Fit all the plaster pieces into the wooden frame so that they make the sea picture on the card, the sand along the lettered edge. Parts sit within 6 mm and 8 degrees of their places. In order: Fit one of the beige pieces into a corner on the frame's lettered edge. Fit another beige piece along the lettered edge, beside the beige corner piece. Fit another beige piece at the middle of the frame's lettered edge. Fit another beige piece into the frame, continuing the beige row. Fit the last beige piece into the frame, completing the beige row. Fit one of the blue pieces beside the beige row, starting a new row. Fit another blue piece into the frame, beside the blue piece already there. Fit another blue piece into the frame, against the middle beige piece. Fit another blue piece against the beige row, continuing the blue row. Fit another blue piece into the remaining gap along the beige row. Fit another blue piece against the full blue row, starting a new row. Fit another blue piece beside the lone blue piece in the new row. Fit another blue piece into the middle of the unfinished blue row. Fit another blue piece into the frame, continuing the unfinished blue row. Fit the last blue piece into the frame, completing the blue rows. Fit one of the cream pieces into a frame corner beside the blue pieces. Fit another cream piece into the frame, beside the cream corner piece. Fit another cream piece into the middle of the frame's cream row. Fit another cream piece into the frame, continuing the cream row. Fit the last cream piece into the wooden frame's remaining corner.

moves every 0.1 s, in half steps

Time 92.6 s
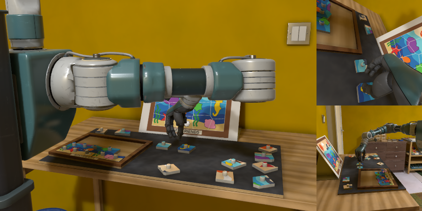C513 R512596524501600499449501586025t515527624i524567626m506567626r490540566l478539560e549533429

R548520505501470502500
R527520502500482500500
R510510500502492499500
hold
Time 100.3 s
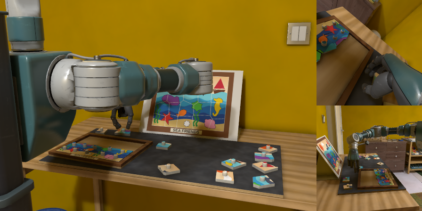C513 R461595560500600499405501531025t515526625i524567626m507567625r490540566l478539559e521539484

R489510596503478500500e395514576
R492516567503486500500
R497522541502492499500
R499514518
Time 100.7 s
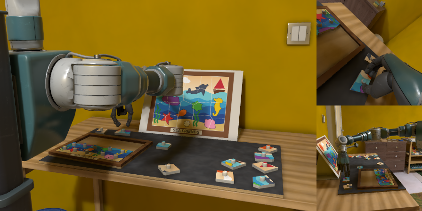C513 R459599575499600499402500519025t515526625i524567626m507567625r490540566l478539559e503542496

R498504504502498499500
hold
R499500498
hold
hold
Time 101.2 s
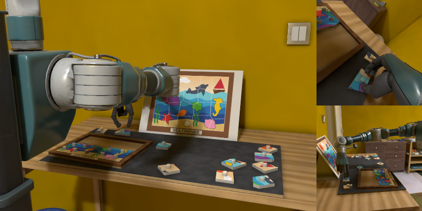C513 R460599576500600500402500518025t515526625i524567626m507567625r490540566l478539559e501543497

R499508496t500503500i500497500m500498500
R499518493t500506500i500495500m500495500
R501520494i500494500
R498516497t500505500i500494500m500495500
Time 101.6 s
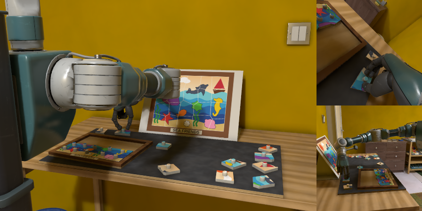C513 R460602576500600499402500518019t515530625i524563626m507564625r490540566l478539559e502545496

Rt500505500i500494500m500495500
R498502497t500505500i500494500m500495500
Rt500505500i500494500m500495500
R499500498t500500499i500499499m500495500
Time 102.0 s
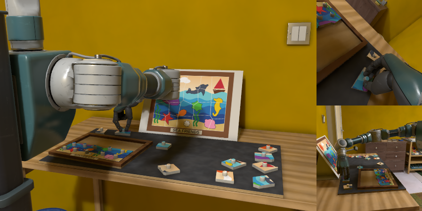C513 R460604576500600500402500518008t515535625i524557626m507558626r490540566l478539559e501545496

Rt501505498i499497498m499499499
Rt501510497i499495498m499497498r500500498l501500498
Rt501513497r500500497
R498498497t501509498i499495499l501500497
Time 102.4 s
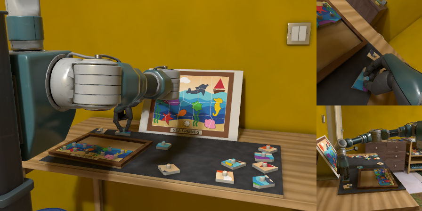C513 R460604576500600500402500519006t515536624i524556626m506557625r490540564l479539558e501545496

R498496497r500500497
R498490497t501508497r500500497l500500498
R493474495500506500500i498494498m500496498l500500498
R486460488500516497500t501509497r500500497l500500498
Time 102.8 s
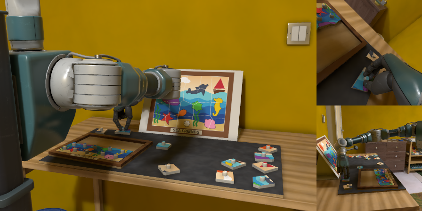C513 R459602575500600499402500520006t515536624i524557626m506557625r490540561l479539555e503544496

R474458477500532497500l501501498
R461464467500548500500r500501497l501501498e558462470
R455478459501558502500t501510497l500501498e552450472
R450488456500562500500t502511497i499493498m500496498
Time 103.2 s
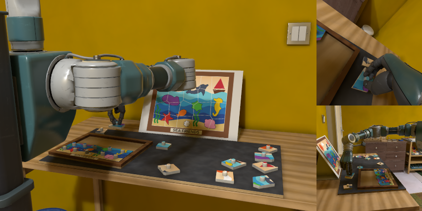C513 R453595570501600500413501550006t514536624i524556626m506557625r490541558l479541553e514536490

R451496457500558500500r500501499l500501498e513428490
R454498462501554502500i499493497r500501499l500501499e495420497
R459500464501552502500m500495498l500501499e487436500
R459500461498550501500e487476506
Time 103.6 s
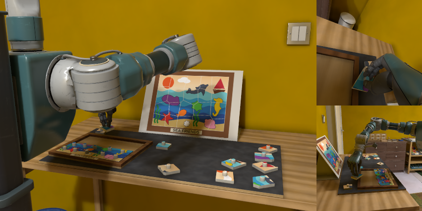C513 R443594562501600500440500580005t515536624i524556626m506557625r490541557l478542551e514520488

R457498462498552501500t501511496r499501499e487502510
R455500462500558500500
R450498460502562499500
R448496460502564499500
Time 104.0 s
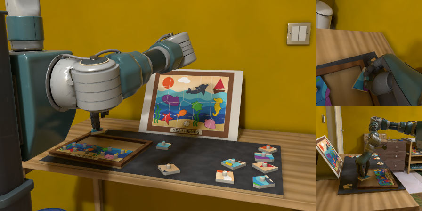C513 R434594553500600499476501597005t514536624i524556625m506557625r490542556l478542551e509520492

R449498459500562500500e436500535
R454506462500556500500e431502535
R461512467500548500500e437508530
R470520475499536498500
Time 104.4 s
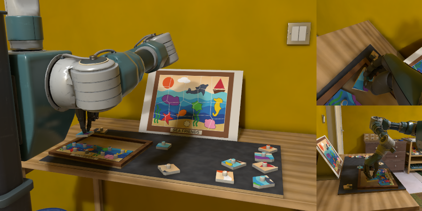C513 R426595546500600500513500599005t514536624i524556625m506557625r490542556l478542551e497521498

R482522484499524498500
R491516492
hold
hold
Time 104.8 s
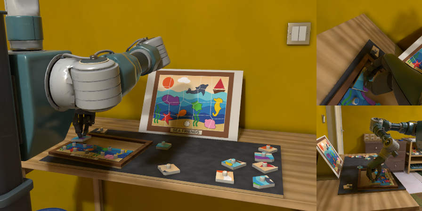C513 R423599544500600499527501596005t514536624i524556625m506557625r490542556l478542551e492523501

hold
R501500502500504500500
R502502503500506500500
R500506503
